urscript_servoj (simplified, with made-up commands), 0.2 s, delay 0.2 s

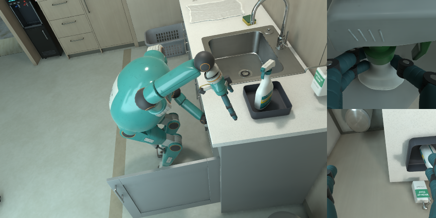R joints 59 147 -10 73 -44 96 89, 410 -497 1176, 40 -6 -91, 8 100 -3, 126, tips 0 -75 146, 12 74 147, -12 74 147. L joints 47 -5 -26 48 7 -8 77, 492 -123 353, 59 -54 -60, -69 -72 -3, 25, tips 0 20 145, 12 -20 146, -12 -24 147. Torso joints 282. Camera 225 -1185 1933, -8 68 -73, 98 -6 -17
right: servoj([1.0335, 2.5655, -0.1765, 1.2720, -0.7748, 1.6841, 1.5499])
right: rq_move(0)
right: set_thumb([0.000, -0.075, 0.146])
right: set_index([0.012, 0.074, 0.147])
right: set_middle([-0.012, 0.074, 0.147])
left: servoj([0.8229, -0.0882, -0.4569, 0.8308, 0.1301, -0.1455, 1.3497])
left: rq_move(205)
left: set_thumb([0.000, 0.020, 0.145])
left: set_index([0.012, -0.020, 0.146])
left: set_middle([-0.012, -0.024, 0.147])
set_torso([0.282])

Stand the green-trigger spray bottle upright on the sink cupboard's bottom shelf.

right: servoj([1.0353, 2.5657, -0.1772, 1.2729, -0.7749, 1.6845, 1.5502])
left: servoj([0.8110, -0.0883, -0.4516, 0.8554, 0.1274, -0.1650, 1.3433])
left: rq_move(236)
left: set_thumb([0.000, -0.003, 0.136])
left: set_index([0.012, -0.001, 0.139])
left: set_middle([-0.012, -0.008, 0.142])
